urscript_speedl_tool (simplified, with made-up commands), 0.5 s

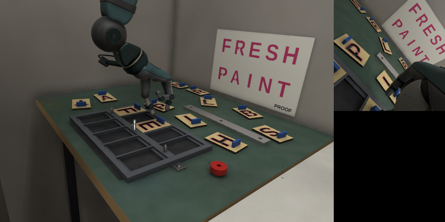R -6 233 624, 17 98 -5, 80 -11 59, 19, tips 15 23 124, 15 71 126, 6 43 73. Base. Camera 285, 2 36 93, 100 -5 0

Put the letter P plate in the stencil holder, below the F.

speedl(in_tool([0.090, 0.062, -0.008, -0.08, 0.48, 0.43]), a=5)
rq_move(202)
set_thumb([0.000, 0.000, 0.000])
set_index([0.000, 0.000, 0.000])
set_middle([0.000, 0.000, 0.003])
set_base([0.000, 0.000, 0.000])
